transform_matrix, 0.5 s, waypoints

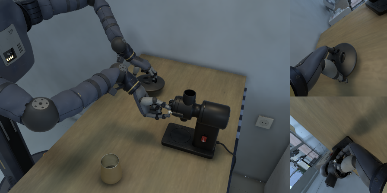R 710 -70 165, 98 -19 1, -2 -13 -99, 7, tips 13 31 124, 16 61 126, 7 44 64, -10 41 57, -22 40 52. L 570 278 48, 8 1 -100, -99 -9 -8, 88, tips 14 8 124, 24 -95 125, 6 -97 126, -10 -42 56, -22 -42 51. Base. Camera 730 -697 717, -12 78 -61, 99 17 1
right matrix: -0.188 -0.018 0.982 0.710 -0.973 -0.134 -0.188 -0.070 0.135 -0.991 0.008 0.165; gripper: 0.007; thumb: 0.013 0.031 0.124; index: 0.016 0.061 0.126; middle: 0.007 0.044 0.064; ring: -0.010 0.041 0.057; little: -0.022 0.040 0.052
left matrix: 0.094 -0.992 0.082 0.570 -0.996 -0.094 0.006 0.278 0.001 -0.082 -0.997 0.048; gripper: 0.088; thumb: 0.014 0.008 0.124; index: 0.024 -0.095 0.125; middle: 0.006 -0.097 0.126; ring: -0.010 -0.042 0.056; little: -0.022 -0.042 0.051
base: 0.000 0.000 0.000

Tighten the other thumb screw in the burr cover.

right matrix: -0.107 -0.159 0.981 0.710 -0.544 -0.817 -0.192 -0.070 0.833 -0.554 0.001 0.166; thumb: 0.015 0.031 0.124; index: 0.015 0.062 0.126; middle: 0.007 0.042 0.072; ring: -0.010 0.041 0.064; little: -0.022 0.039 0.058
left matrix: 0.094 -0.992 0.082 0.570 -0.996 -0.094 0.006 0.277 0.002 -0.082 -0.997 0.048; gripper: 0.073; thumb: 0.016 -0.012 0.127; index: 0.024 -0.082 0.126; middle: 0.003 -0.088 0.126; ring: -0.011 -0.042 0.056; little: -0.021 -0.041 0.052
